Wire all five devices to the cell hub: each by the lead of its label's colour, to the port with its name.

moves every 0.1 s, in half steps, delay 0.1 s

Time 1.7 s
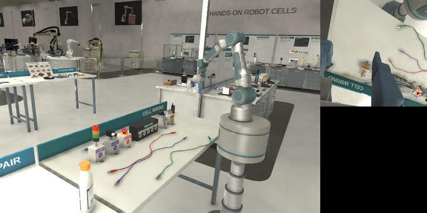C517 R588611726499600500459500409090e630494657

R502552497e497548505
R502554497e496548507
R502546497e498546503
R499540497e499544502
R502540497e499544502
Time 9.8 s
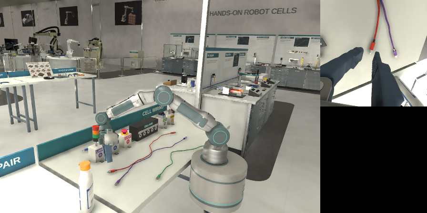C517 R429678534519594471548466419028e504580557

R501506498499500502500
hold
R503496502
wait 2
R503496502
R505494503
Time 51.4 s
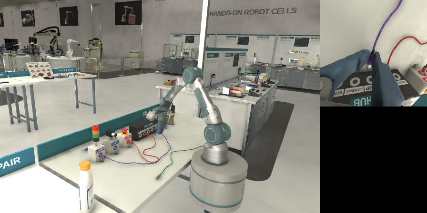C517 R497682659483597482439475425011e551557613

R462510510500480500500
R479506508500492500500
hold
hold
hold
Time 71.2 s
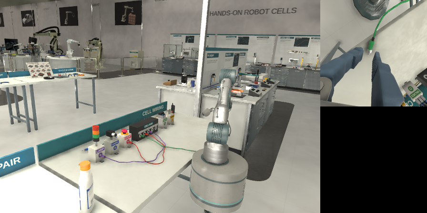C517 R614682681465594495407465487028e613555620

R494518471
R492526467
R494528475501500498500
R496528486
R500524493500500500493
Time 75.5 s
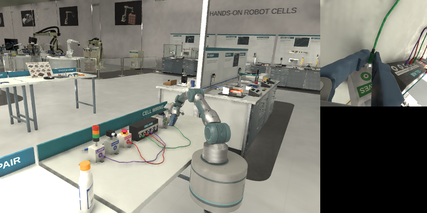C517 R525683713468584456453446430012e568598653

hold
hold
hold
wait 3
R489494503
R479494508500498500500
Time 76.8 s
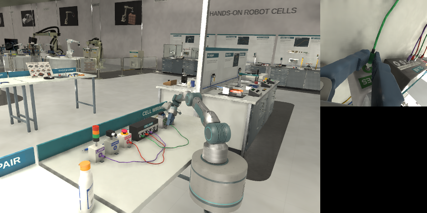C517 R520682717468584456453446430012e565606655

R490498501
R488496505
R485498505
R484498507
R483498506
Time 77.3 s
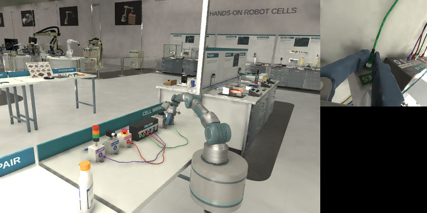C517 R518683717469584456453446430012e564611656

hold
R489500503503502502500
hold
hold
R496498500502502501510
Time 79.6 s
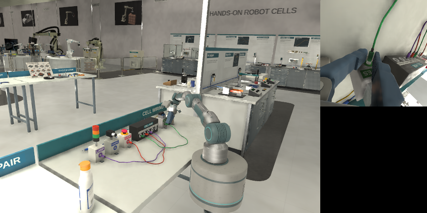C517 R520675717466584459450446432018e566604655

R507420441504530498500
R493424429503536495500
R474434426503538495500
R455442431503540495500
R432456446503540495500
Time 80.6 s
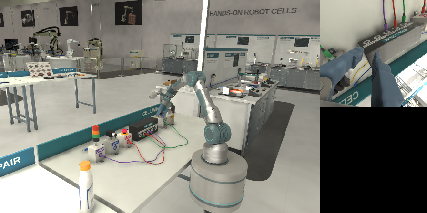C517 R491655697455589489415454476028e559562625

R399498498500540496500
R398498500503540495500
R398500500503540495500
R398500495502540497500
R399506494500540496500
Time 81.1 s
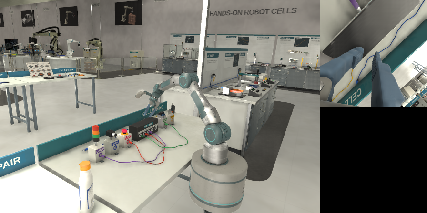C517 R462656697459591505410459511028e546566622

R401512490500540496500
R403522487499540497500
R406530482501542498500
R413538479501540498500
R417542476499538497500
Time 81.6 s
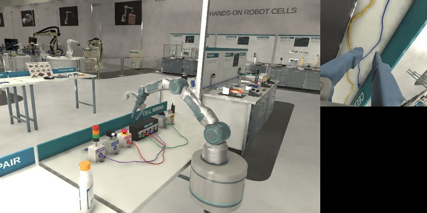C517 R440662694466592516416462539028e529578620

R430540477499532497500
R442534480501522498500
R469516486
R490504494502504501500
hold
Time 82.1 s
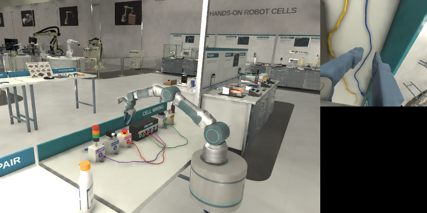C517 R428670690470593521423464553028e520589618

R504496498
hold
R502496497 B499496500
B498490500
B497481500
B496474500
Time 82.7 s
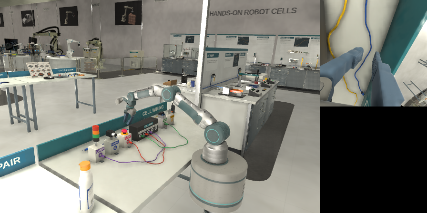C517 R429670692470593522424463553028e522588621

B494466501
B493459501
B492452501
B491447500
B490441501
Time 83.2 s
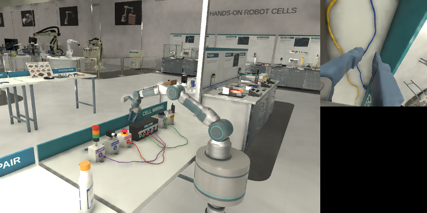C517 R440670708470593522423463553028e534588639

B489436501
B488432501
B488430501
B488427501
B487425501
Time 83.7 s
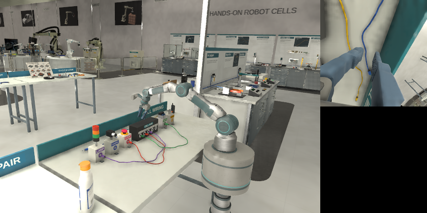C517 R459670736470593521423463553028e553588668

B487424501
B487425501
B487426501
B488428501
B488431501
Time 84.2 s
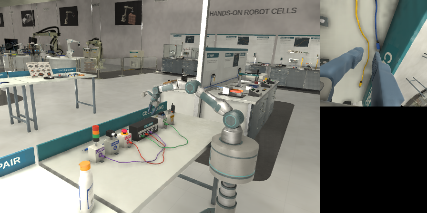C517 R480670768470593521423463552028e575588700

B489434501
B489438501
R502496497500500500500 B490443501
B491450500
B493456500
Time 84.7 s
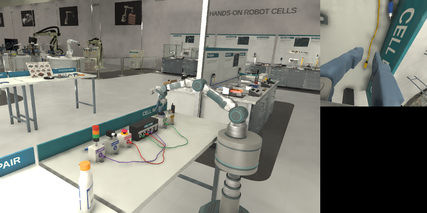C517 R499670797470593521423463552028e592588726

B494462501
B495469501
B496477500
B497485500
hold
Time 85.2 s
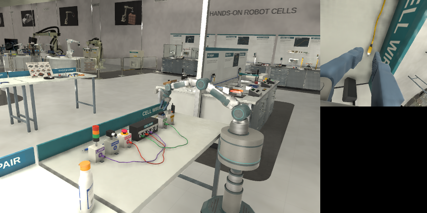C517 R507670809470593521423463552028e600588738

hold
hold
R501514510 B500500500
R504532525498502499500
R503544530498506499500
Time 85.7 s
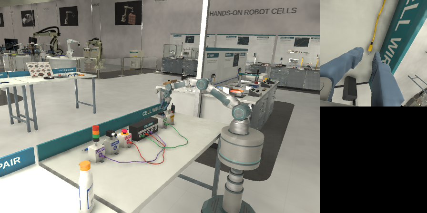C517 R507672810470593521423464552028e599592740

R501540526498506499500
R500532519
R502524515500502500500
R503512506
hold
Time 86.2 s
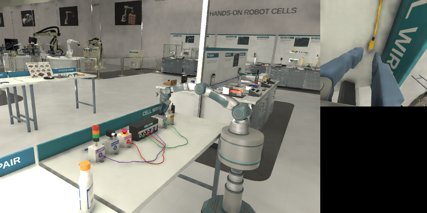C517 R507681817472594520424465555028e597602744

R502496497
hold
hold
hold
hold
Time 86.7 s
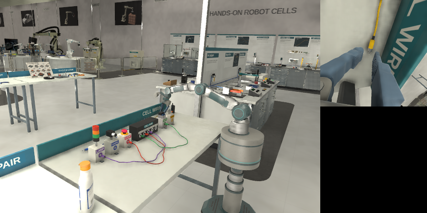C517 R507681817472594521424465555028e597602744

R488506488501500498493
R476518479501498498500
R470530475
R478530482500498500500
R490528489
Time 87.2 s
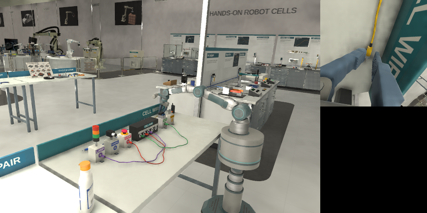C517 R501688814472594520423466554021e594609743

R498524492500500500493
R503516495
R504510493
R506508494
R506506494
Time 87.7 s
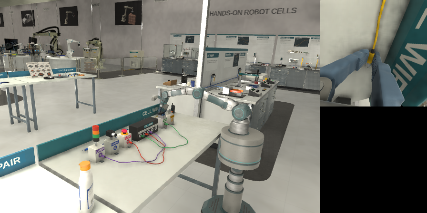C517 R501692813472594520423466554014e593611743

R505504496
R505504496500498500500
R505504496500498500493
R505504496500500500493
R505504496500500500493
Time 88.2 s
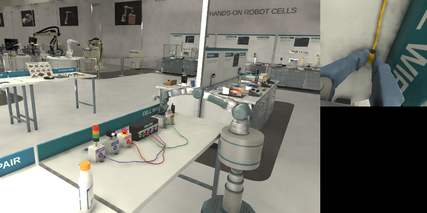C517 R501692813471594520424465554012e593610743

hold
hold
hold
R505492496
R505478496
R505448496501500498500
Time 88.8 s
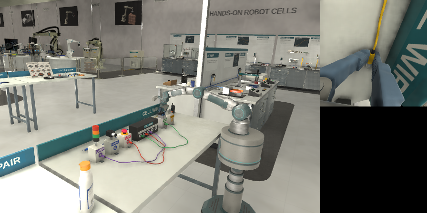C517 R501691813472594520423465554011e594609743

R513426494
R540430487
R573448478
R597468466
R605482455498500499500
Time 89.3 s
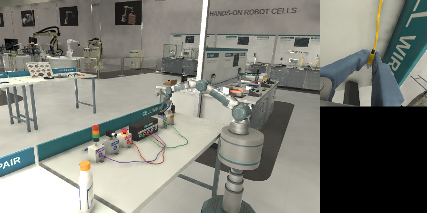C517 R513677810471593521424464554011e602585739

R608494448
R607496445
R609496446
R609494446
R607494445
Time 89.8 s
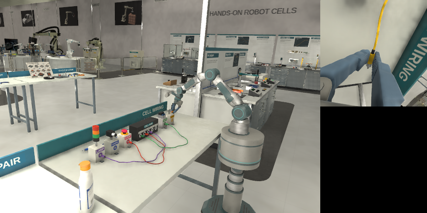C517 R541676797471593521424464554011e618562731

R607496445
R607496445498488496500
R607496445496474495500
R607494445496464495500
R605496444496462495500
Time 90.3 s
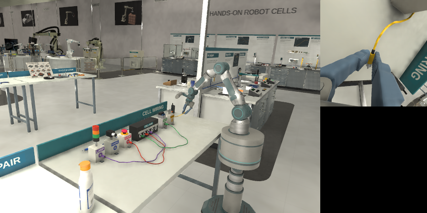C517 R568675784470594516416466542011e634549723

R605494444495462492500
R605494444495462492500
R606488447497462494500
R608480448497462494500
R607470452498462492500
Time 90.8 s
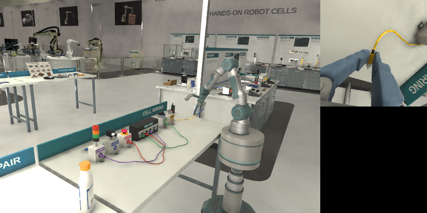C517 R598672769472596504405472510011e650541714

R607464456498462492500
R606456463498462492500
R604448466497462494500
R603444468500462493500
R603444468500462493500
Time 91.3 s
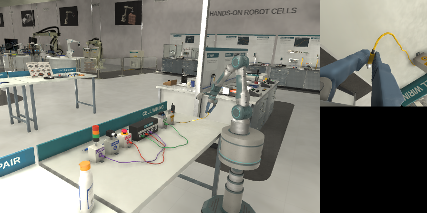C517 R622662761476597496405476481011e664535699

R603444468500462493500
R602444470500462493500
R603444468501462491500
R604442469501462491500
R604442469500462493500
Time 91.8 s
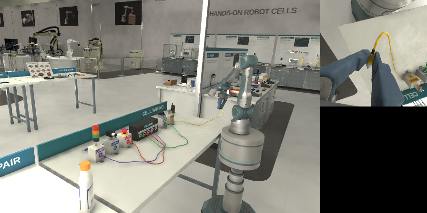C517 R647648753483598492415481451011e671533681

R603442471501464494500
R604444469501462494500
R604442469502462492500
R605442472502462492500
R605442472502462492500
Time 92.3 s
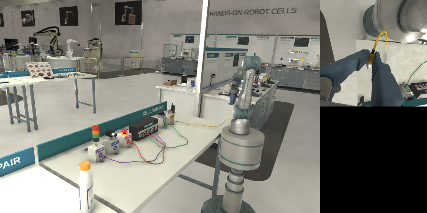C517 R673635746489599491435486425011e669534666

R601444471501464494500
R597446474501466494500
R583452477500470496500
R568460482500476496500
R544476489500486496500
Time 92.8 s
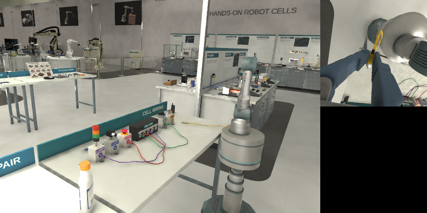C517 R696622739495600491459490409011e662536662

R519488495
hold
hold
hold
hold
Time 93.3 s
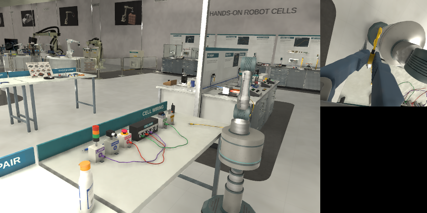C517 R697622739497600491460490409011e661536662

R502498501
R502498504
hold
hold
hold
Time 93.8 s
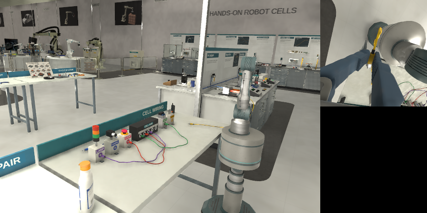C517 R698622740496600491460490409011e662535663

hold
R476508490
R448516481
R419524473499500502500
R403528468499502502500
R395532466498502503500
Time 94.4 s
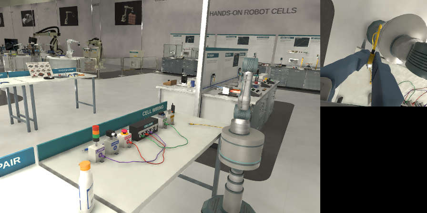C517 R681627734498599490459490409011e664538653

R393532465498502503500
R395532466499504506500
R395532466
R395532466497504505500
R395532466
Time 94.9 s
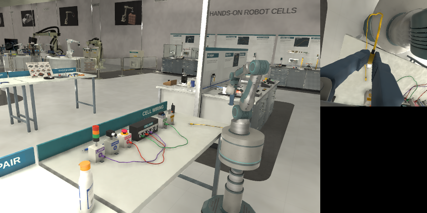C517 R657635726496599489457489410011e679540647

R394532467497502505500
R392532466499502506500
R392532466498504508500
R392532466496504507500
R394532467
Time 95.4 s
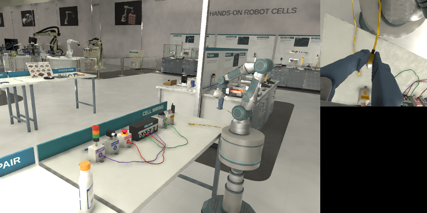C517 R627645717494599487455486412011e688537662

R392532466497504505500
R392532466
R393532465497504505500
R395532466
R393532465497504505500
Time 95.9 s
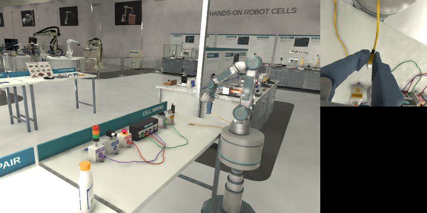C517 R600653708492599486453484413011e674533680

R392532466497504505500
R394532467
R395532466497502505500
R395532466497504505500
R395532466
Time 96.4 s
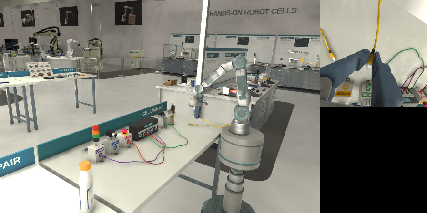C517 R576661701490598485451482415011e650535689

R394532467497504505500
R394532467
R394532467497502505500
R394532467498504503500
R394532467498504503500
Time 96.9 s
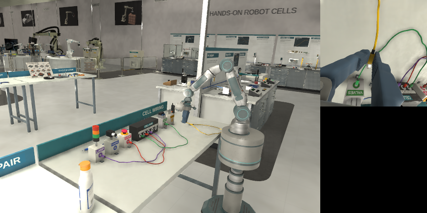C517 R548670692488598483449480416011e626544690

R394532467498504503500
R394532467497502505500
R396534468497502505500
R396532471497504505500
R402530477
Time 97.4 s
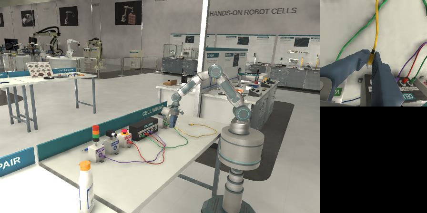C517 R522679683486597482447477418011e606557689

R414526484498502503500
R434522498498502503500
R450514510
R475506511
hold
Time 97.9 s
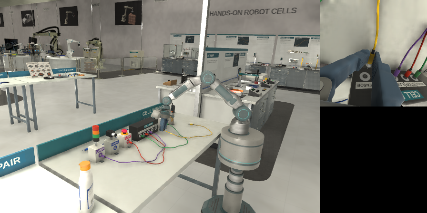C517 R506684682485597481446476419011e595568689

hold
hold
R501498503
hold
hold
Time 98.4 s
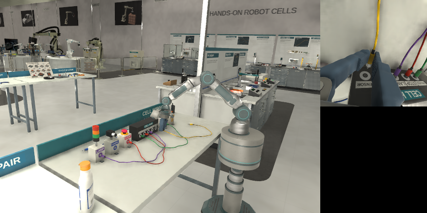C517 R505684682485597481446476419011e594568689

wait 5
R503496502
hold
hold
hold
R493494508
R485494514
R481494517
R485498514
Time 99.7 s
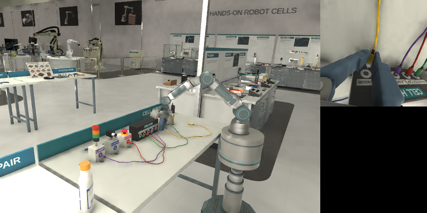C517 R503683685485597481446476419011e593570690

R488496512
R492496509
R493496508
R494498506
R490496508
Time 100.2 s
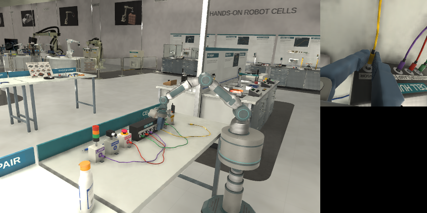C517 R500683686485597481446476419011e591572691

R488496512
R487496513
R488496516501502503500
R490496513
R493496512
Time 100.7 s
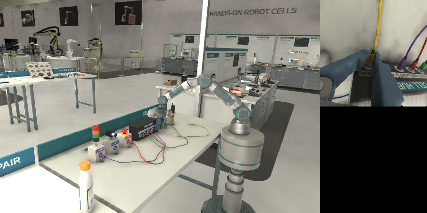C517 R498683687485597480446476419011e590574692

hold
hold
R497496505502500504510
R502496501502500504506
R505498499
hold
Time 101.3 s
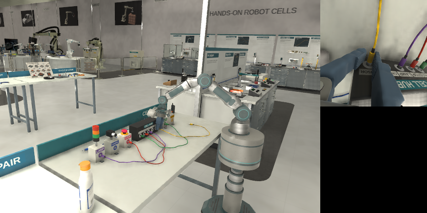C517 R498683688484597481446475419017e591573691

hold
hold
hold
hold
hold
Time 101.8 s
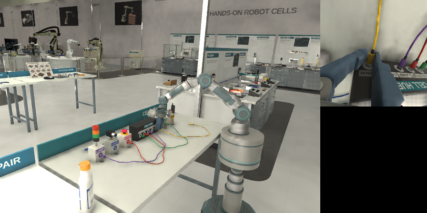C517 R498683687484597481446476419017e591573691

R510478503
R519458504
R538444511499498502500
R556448519497496501510
R573464541496492500500
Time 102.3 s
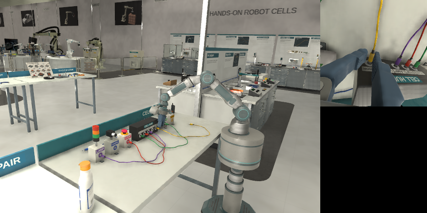C517 R507673690484597480448474418017e598565692

R583482561496490500500
R586496574496488500500
R588500575497488501500
R586504574497488501500
R586504574497488498500
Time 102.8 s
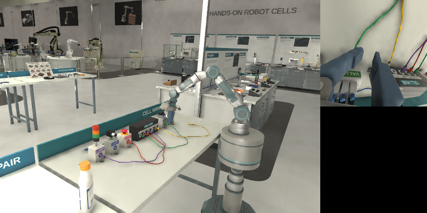C517 R528673708484596475457471414027e610555701

R585504576497488498500
R585502576497488498500
R586502574496488500500
R586502574497488501500
R585502576498488499500
